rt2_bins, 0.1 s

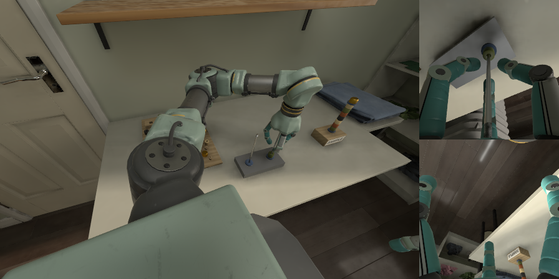R 451 -34 227, 0 0 -100, 0 100 0, 142, tips 0 -82 147, 71 41 147, -71 41 147. L 439 354 106, 0 0 -100, 99 -14 0, 28, tips 0 22 147, 20 -11 147, -19 -11 146. Base. Head 67 46. Camera 56 76 551, 26 64 -72, 92 -38 0

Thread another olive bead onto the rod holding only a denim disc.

0 128 128 128 128 128 128 0 128 128 128 128 128 128 128 128 128 128 128 142 128 128 128 203 128 128 128 128 128 128 128 128 128 128 128 128 128 128
